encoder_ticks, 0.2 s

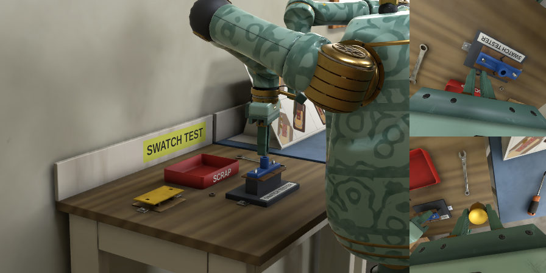R joints 122 64 -105 121 -113 110 -160, 406 -287 1061, 1 1 -100, 0 -100 -1, 37. L joints 116 -5 -115 96 128 -74 126, 381 -72 955, 0 0 -100, -22 98 0, 12. Torso joints 322. Base. Camera -387 1345 1387, 54 -81 -24, -83 -56 1
3433,2778,856,3427,761,3297,232,37,3367,1992,742,3143,3503,1201,3486,12,322,0,0,2048

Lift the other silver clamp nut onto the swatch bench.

3434,2777,856,3427,762,3298,231,32,3313,1995,748,3076,3485,1168,3349,0,322,0,0,2048
